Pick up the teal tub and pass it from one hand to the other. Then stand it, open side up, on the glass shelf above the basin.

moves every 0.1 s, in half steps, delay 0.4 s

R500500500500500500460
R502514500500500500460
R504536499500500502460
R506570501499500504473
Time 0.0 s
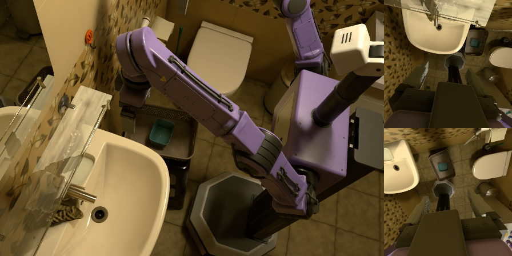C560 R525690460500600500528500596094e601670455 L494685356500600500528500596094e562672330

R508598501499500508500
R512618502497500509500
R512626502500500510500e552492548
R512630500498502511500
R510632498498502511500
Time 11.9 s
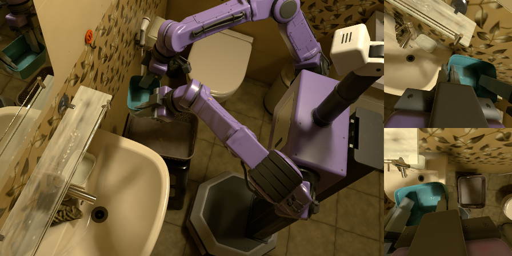C560 R497742416465593485502516599007e594675453 L495739388431571512501485599009e569667313

R511470504
R522440509
R535414515
R549402525 L498492490500502500500
R563408541 L496480474500506500500
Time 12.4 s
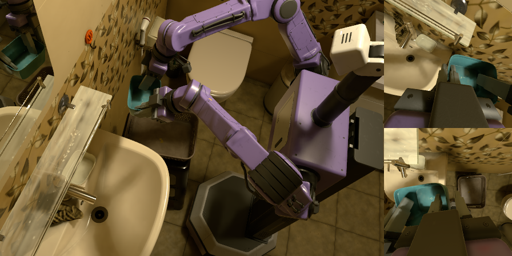C560 R498741417465593485502516599033e594675453 L495739388431571513502484599008e569667313

R574426557 L490462449500512500500
R580448568 L484446424502516500500e511524391
R573466565 L479434406502520500500e511542369
R559480553 L476430399502522500500e501570356
R540488534 L465432398500524500500e491592366
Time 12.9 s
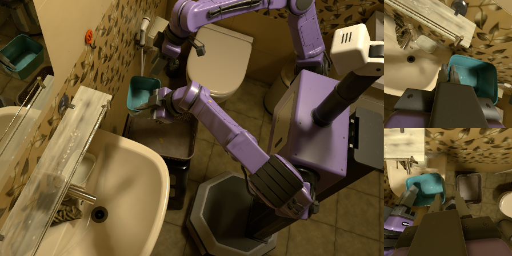C560 R507723422465592485502516599033e604669456 L494738386431571514504485599008e569668311

L452440400500522500500e487592393
L429454408500518500500e487574431
L410470421500512500500e481548471
L397486440498508500500e470530501
L390498457e459518523
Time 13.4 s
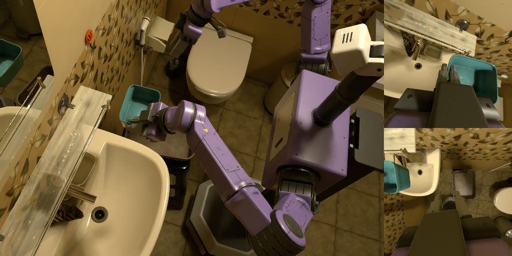C560 R520717433465592485502517599033e619665466 L489723366434571525520484597008e570678284

L385508468e455508538
L384514474
L384514474
L387514476
L399512478
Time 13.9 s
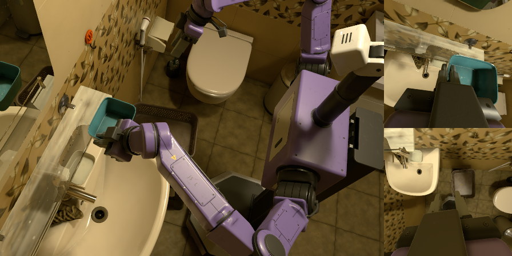C560 R520717433465593485502516599033e620665466 L469719351437572530527484595008e565689277

L421510484
L448506492
L473502498
hold
hold
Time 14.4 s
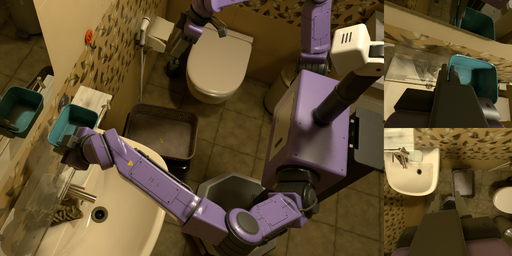C560 R520717433465593485502516599033e620665466 L445722346437572530527484595008e554692288

hold
hold
L500516500
L502530500498500500500
L504542499498498500500
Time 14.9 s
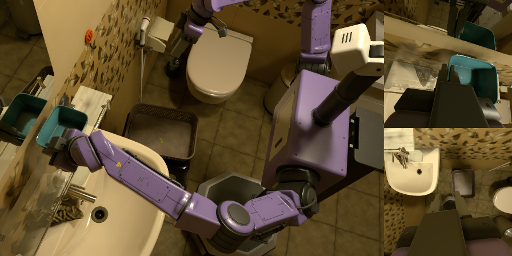C560 R520717433465593485502516599033e619665466 L440723345437571530527484595008e550694293

L504542499498498500500
L502536500
L502528500e497510494
L500518502e497510496
Le498506498
L500508500498500498500
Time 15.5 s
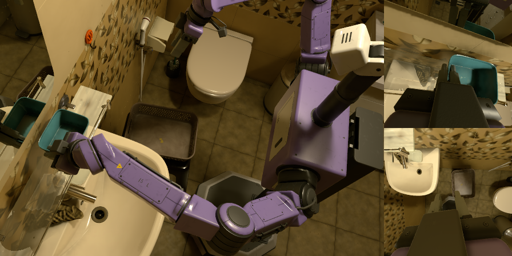C560 R520717433465593485502516599033e619665466 L440729345436571529526485595008e550695291

hold
hold
L498506500500500500526
hold
L498502500
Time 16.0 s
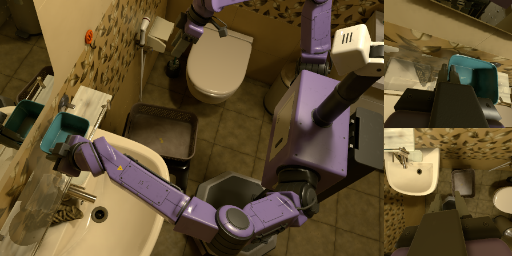C560 R520717433465593485502516599033e619665466 L440731345436571529526485595008e550696291

hold
L504496499
L517482495
L532464487
L553440477
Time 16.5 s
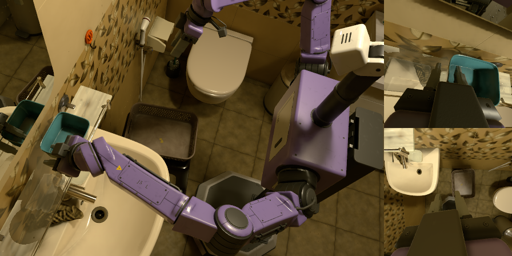C560 R520717433465593485502516599033e619665466 L440733345436572528526486595034e550696291

L570426471e548478448
L588422468e559482438
L600426470e564488433
L607440475e566494433
L606452479e563502439
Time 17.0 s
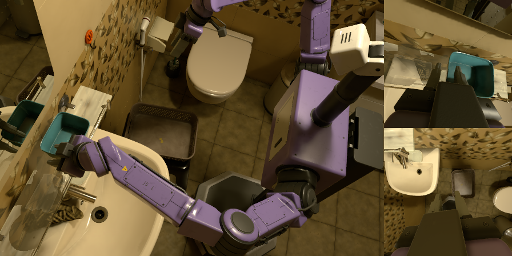C560 R520717434466593485502516599033e619665466 L444728343436572528526486595034e553694287

L589468486e549510452
L567476489e533516464
L538488494e515512479
L518494497e505508491
L504500499
